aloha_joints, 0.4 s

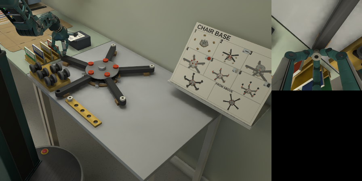R joints -105 28 53 -23 -47 -141, -22 497 854, -1 -1 -100, -23 -97 1, 21, tips 0 -19 151, 16 9 151, -17 10 152. Torso joints 810. Base. Camera 758 -701 1640, -20 76 -61, 96 28 4
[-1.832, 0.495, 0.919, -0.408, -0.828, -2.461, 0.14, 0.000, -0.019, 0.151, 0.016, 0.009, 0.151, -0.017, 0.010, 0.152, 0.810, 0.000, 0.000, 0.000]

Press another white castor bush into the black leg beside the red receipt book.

[-1.834, 0.497, 0.914, -0.408, -0.829, -2.459, 0.19, 0.000, -0.023, 0.152, 0.019, 0.011, 0.152, -0.020, 0.011, 0.152, 0.810, 0.000, 0.000, 0.000]
